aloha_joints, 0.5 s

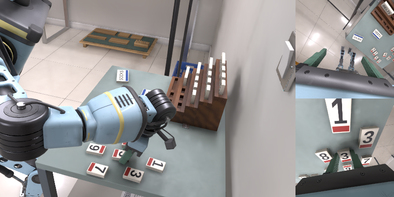R joints 132 68 -106 90 109 -100 -138, 447 -440 15, -35 14 -93, -35 -94 0, 36. L joints 167 24 -94 73 -53 115 -125, 474 154 384, 0 0 -100, 0 -100 0, 110. Torso joints 331. Base. Camera 356 -959 594, 22 79 -58, 97 -21 8
[2.921, 0.427, -1.639, 1.269, -0.927, 2.010, -2.175, 1.00, 2.308, 1.194, -1.849, 1.579, 1.896, -1.745, -2.403, 0.32, 0.331, 0.000, 0.000, 0.000]

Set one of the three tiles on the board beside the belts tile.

[2.921, 0.428, -1.639, 1.270, -0.927, 2.010, -2.175, 1.00, 2.332, 1.196, -1.832, 1.595, 1.892, -1.770, -2.379, 0.21, 0.331, 0.000, 0.000, 0.000]
